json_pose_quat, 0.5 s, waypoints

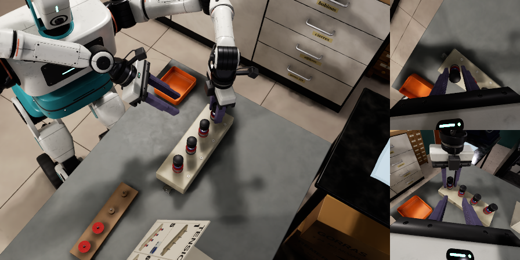R 440 150 157, 49 55 -67, 75 -66 0, 46. L 504 266 75, 0 0 -100, 91 -41 0, 40. Base. Camera 957 -275 1135, -36 36 -86, 63 77 6
{"right": {"position": [0.440, 0.150, 0.157], "rotation": [0.166, -0.833, -0.376, -0.370], "gripper": 0.046}, "left": {"position": [0.504, 0.266, 0.075], "rotation": [0.002, 0.839, 0.545, 0.000], "gripper": 0.040}, "base": [0.000, 0.000, 0.000]}

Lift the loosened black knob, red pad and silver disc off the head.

{"left": {"rotation": [0.002, 0.851, 0.526, 0.000], "gripper": 0.000}, "base": [-0.001, 0.000, 0.000]}
